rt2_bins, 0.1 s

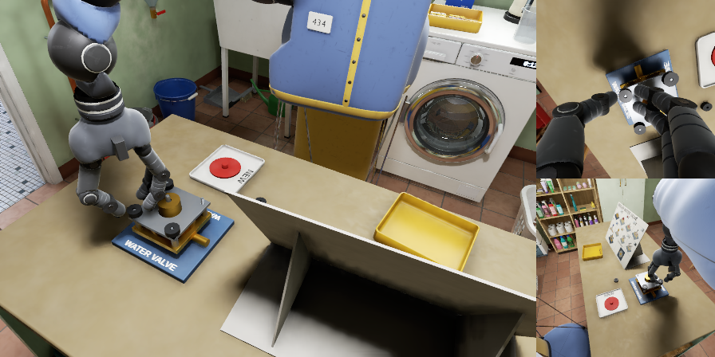R 759 -207 106, 0 0 -100, -84 54 0, 25, tips 0 -25 177, 15 23 178, -15 23 178. Camera 1090 161 552, -71 -25 -66, -36 93 3

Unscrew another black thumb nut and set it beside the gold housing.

0 128 128 128 128 128 91 212 128 128 128 128 128 128 128 128 128
